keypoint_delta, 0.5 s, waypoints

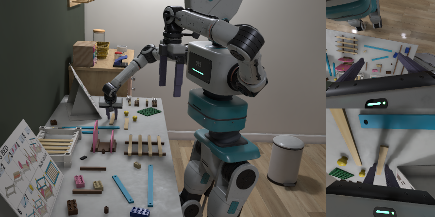R -256 754 1960, -1 82 58, -100 0 -3, 31. L 44 354 1246, 0 100 0, 37 0 -93, 128. Base. Camera 772, 2 33 94, 100 -6 0

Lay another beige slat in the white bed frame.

R500492500469500499531500501 B500500500
